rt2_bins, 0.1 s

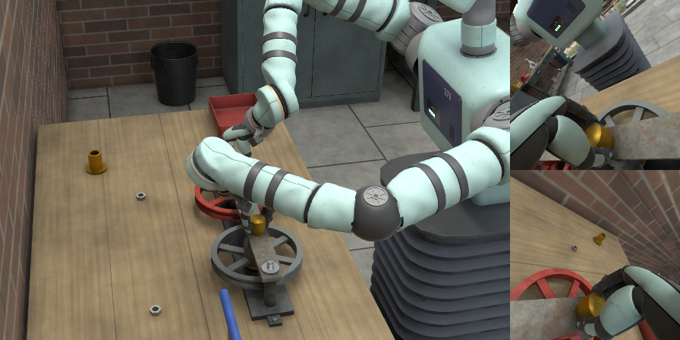R 514 -109 111, -1 0 -100, 69 -72 0, 24, tips 13 21 104, 18 58 105, 3 57 105. L 515 112 111, -1 0 -100, 83 56 0, 24, tips 12 -22 104, 18 -58 106, 3 -58 105. Base. Camera 760 1247 970, -18 -83 -53, -98 21 0

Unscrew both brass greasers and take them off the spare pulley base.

0 128 128 128 128 128 153 230 128 128 128 128 128 128 128 128 128 128 128 128 128 128 153 227 128 129 130 128 127 129 128 128 128 128 128 128
